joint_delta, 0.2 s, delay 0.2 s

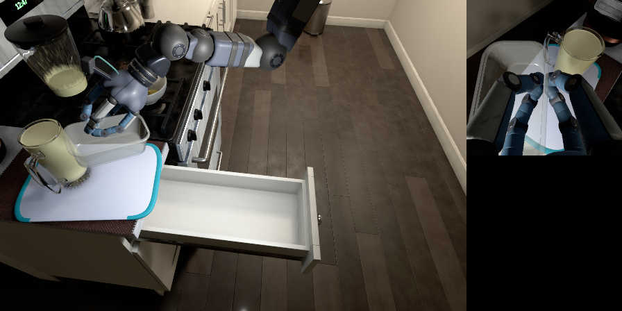R joints -36 18 99 -16 -59 140, 452 394 358, 59 60 -54, 28 -78 -56, 2, tips 0 -10 146, 8 1 147, 0 8 146, -10 0 146. Torso joints 638. Base. Camera 68 717 774, 13 -60 -79, -97 -22 2

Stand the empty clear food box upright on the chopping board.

R501506477499511506498t503514493i478498485m503471479r512509493 B500500500
